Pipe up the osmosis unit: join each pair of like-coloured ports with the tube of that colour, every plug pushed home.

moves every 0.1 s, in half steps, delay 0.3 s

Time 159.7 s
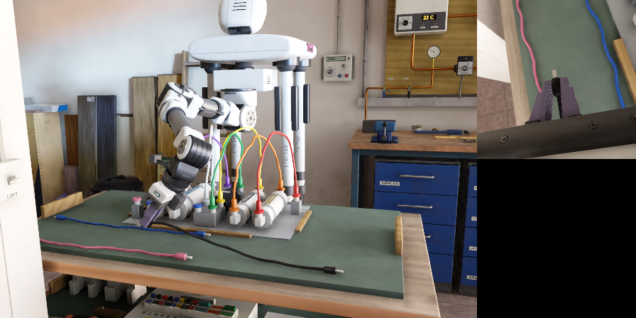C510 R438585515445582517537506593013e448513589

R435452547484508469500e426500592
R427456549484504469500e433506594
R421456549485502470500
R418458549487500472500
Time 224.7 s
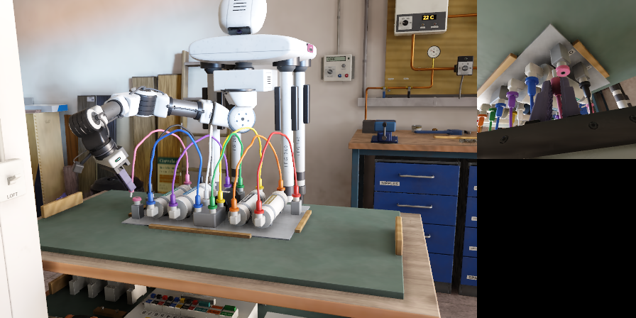C510 R419576563541585533437500578013e415517631

R502506512506510492500
R501502504
hold
hold
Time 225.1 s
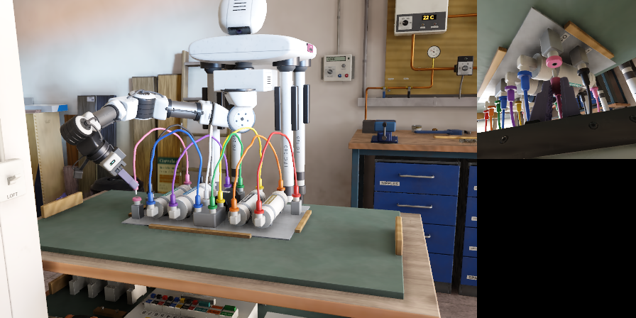C510 R421576567556576534449500586013e414520633

R500506500499500498500
R501512502
R501514502
R500514500
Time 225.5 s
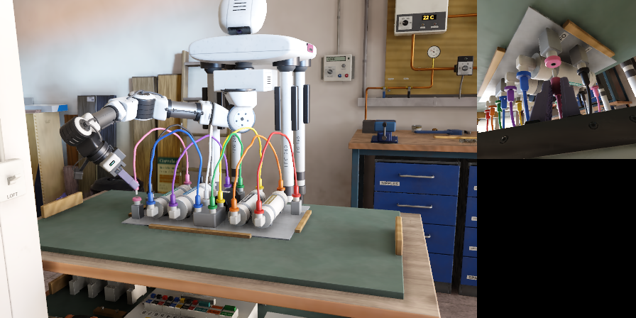C510 R421576567556576534449500586013e413521634

R499514498
R500512500
R500508500
R500506500
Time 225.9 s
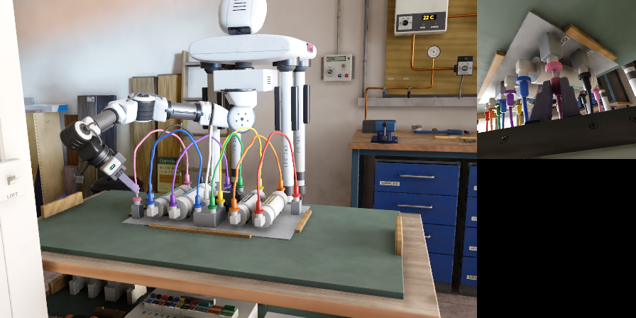C510 R421579567557575533449500586013e413522634

hold
hold
R500512500
R500520500
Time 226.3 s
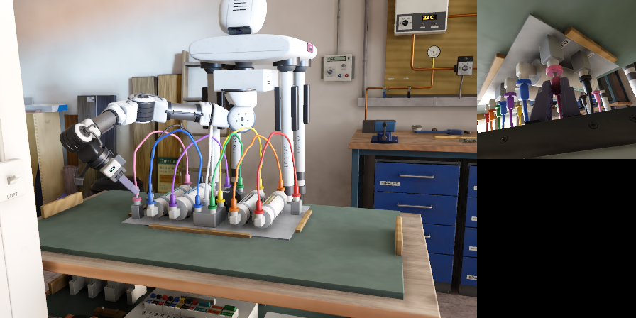C510 R421580567557575533449500586013e413523634

R500522500
R500524500
R500522500
hold
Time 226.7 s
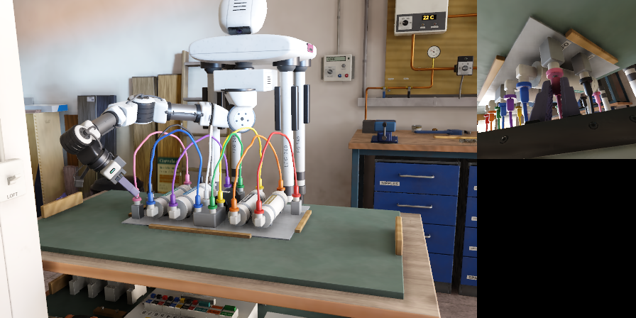C510 R421581567557575533449500586013e413524634

hold
R500508500
R500498500
R500496500
hold
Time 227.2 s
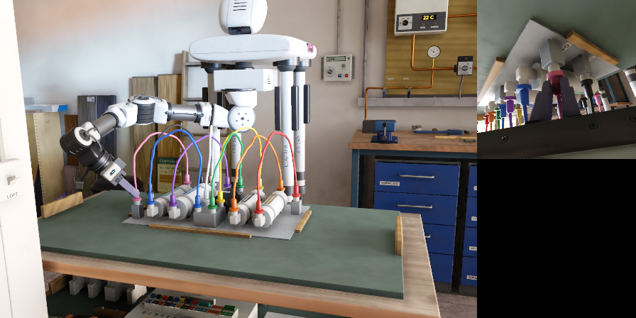C510 R421582567557575533449501586013e413525633

hold
R500500500
hold
hold
hold
